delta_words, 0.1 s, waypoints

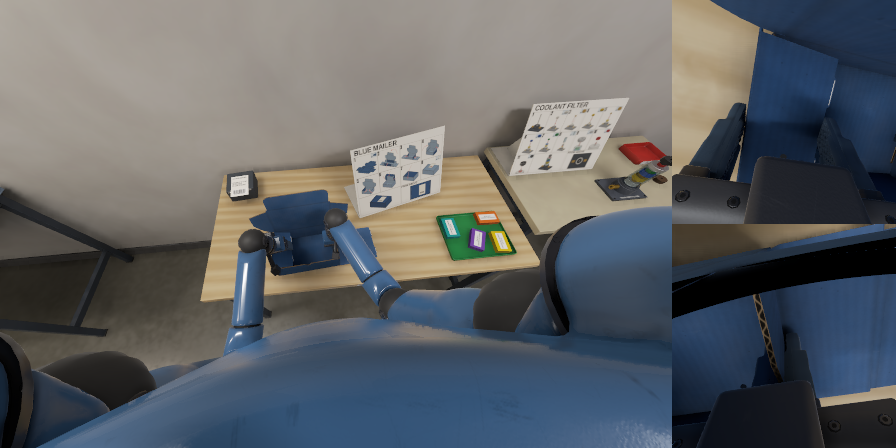R -1 846 375, 0 100 0, 98 0 18, 6. L -211 785 343, 10 94 32, 97 -17 19, 68. Base. Head -10 60. Camera 861, 0 87 50, 100 0 0

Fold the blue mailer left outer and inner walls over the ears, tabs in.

R right 1 down 7 tipaway 0 close 6 L down 1 away 2 tipaway 0 close 1 B500500500 E501500
